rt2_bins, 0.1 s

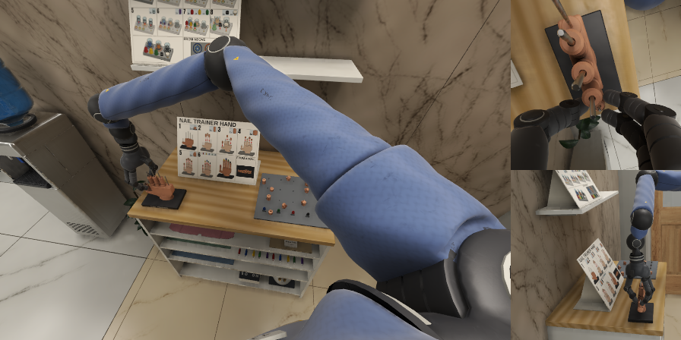R 875 133 103, -3 5 -100, -59 80 6, 17, tips 0 -21 177, 15 19 178, -15 19 178. Head -26 43. Camera 134 -38 745, 65 -32 -69, -43 -90 0

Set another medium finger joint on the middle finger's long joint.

0 126 125 142 128 128 128 218 128 128 128 128 128 128 128 128 128 128 128
